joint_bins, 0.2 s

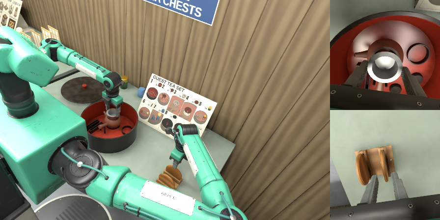R joints 109 78 -115 126 -90 82 137, 435 -381 130, 0 1 -100, 100 0 0, 28. L joints 90 33 -96 115 87 -84 82, 491 89 112, 0 0 -100, 0 -100 0, 69. Torso joints 625. Base. Camera -119 -559 929, 67 35 -66, 57 -81 15

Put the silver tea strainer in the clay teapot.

128 128 128 128 128 128 128 65 125 128 126 127 124 130 128 132 128 128 128 128
